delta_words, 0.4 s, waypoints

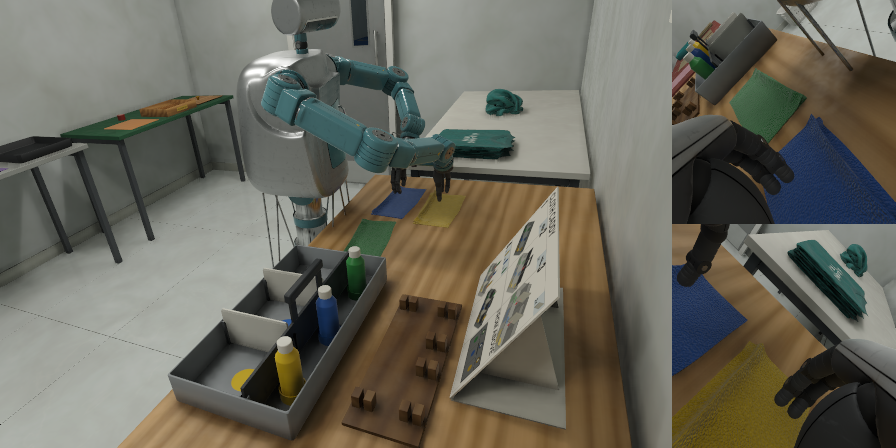R 301 616 1396, 1 100 2, 39 -2 92, 55, tips 15 12 124, 21 82 125, 4 81 125. L 173 616 1486, -1 100 -2, 45 2 89, 54, tips 15 -12 125, 21 -81 126, 4 -81 125. Base. Camera 678, -4 45 89, 100 9 0

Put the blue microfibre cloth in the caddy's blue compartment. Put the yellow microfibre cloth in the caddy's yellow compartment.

R left 2 down 48 near 2 cw 2 close 1t500500500i501500500m500500500 L left 1 down 47 ccw 1t500500500i500500499m500500500 B500500500
